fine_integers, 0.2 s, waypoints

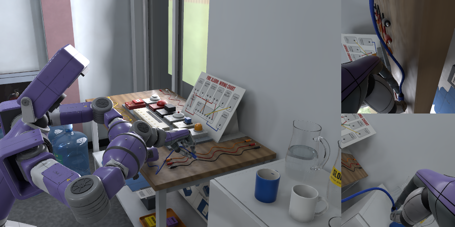R 597 -302 998, 55 -21 -81, 83 22 51, 0, tips 15 37 124, 16 57 126, 7 45 63, -10 43 56. L 562 51 810, 3 86 -50, -100 4 0, 7, tips 15 -31 124, 15 -63 125, 6 -44 74, -10 -40 65. Base. Camera 67 -1210 1552, 41 84 -36, 90 -44 1
59703,-30194,99794,16390,19289,2796,0,1509,3681,12445,1580,5742,12586,651,4535,6296,-996,4334,5606,56188,5085,81006,-15512,16118,8923,681,1461,-3126,12384,1524,-6261,12523,620,-4352,7449,-989,-3984,6549,0,0,0

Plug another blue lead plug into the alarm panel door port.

59713,-30192,99784,16392,19293,2795,58,1591,4776,12122,1771,4517,12129,648,4541,6295,-994,4262,5655,56175,5060,80948,-15510,16109,8928,588,1510,-3226,12382,1571,-6107,12522,613,-4358,7466,-991,-3996,6493,-11,-10,-1
